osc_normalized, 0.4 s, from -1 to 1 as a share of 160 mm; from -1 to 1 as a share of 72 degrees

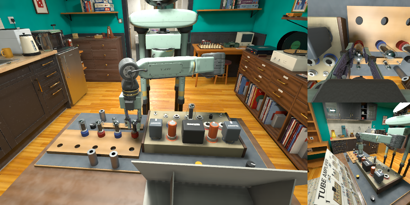R 641 -128 96, 0 0 -100, -4 -100 0, 27. Base. Camera 1203 -13 514, -88 -4 -48, -4 100 -2

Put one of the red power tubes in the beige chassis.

[-0.006, 0.049, 0.513, -0.001, -0.002, 0.008, 0.97, 0.000, 0.000, 0.000]
